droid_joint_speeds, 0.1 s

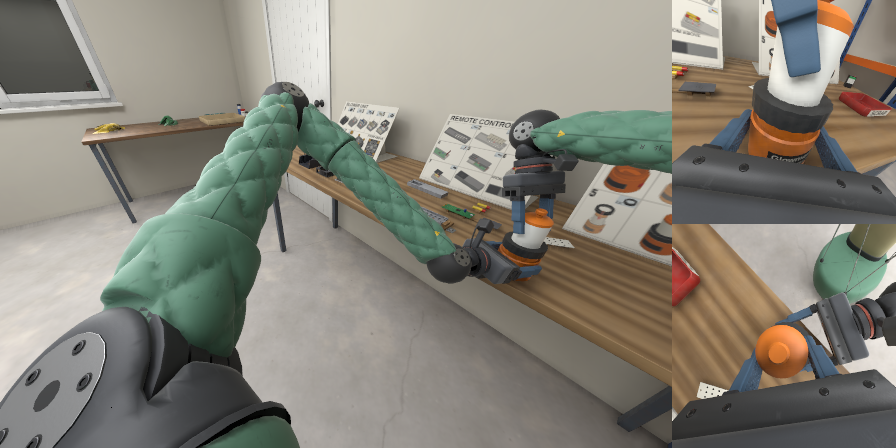R joints 109 14 -103 84 -63 110 -163, 755 38 129, -29 -35 -89, -77 63 0, 55. L joints -66 142 47 129 -16 -53 -56, 750 36 42, 84 -52 -16, -53 -85 0, 83. Torso joints 446. Base. Camera 129 63 426, 62 57 -54, 67 -74 -1

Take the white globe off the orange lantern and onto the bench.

[0.02, -0.01, 0.02, -0.02, 0.02, 0.04, -0.01, 0.59, 0.00, 0.00, 0.00, 0.00, 0.00, 0.00, 0.00, 0.33, 0.001, 0.000, 0.000, 0.00]
